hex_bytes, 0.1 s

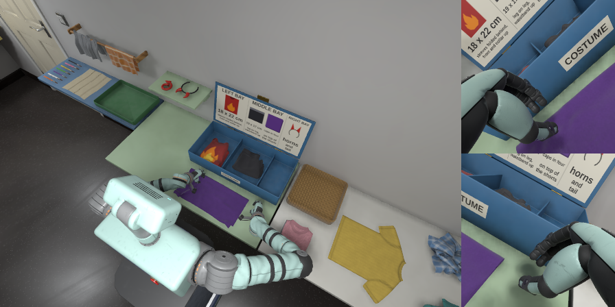R 128 1284 509, -24 91 33, 51 -17 84, 24, tips 12 21 104, 17 58 105, 3 58 105. L -163 1284 683, 16 98 10, -51 17 -84, 24, tips 13 -21 105, 18 -58 105, 3 -58 105. Base. Camera 1385, 0 83 56, 100 -1 0

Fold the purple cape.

8107E97FE800800800B298008008008008008008008008007F78107F6800800800B248008008008008008008008008007FA801801
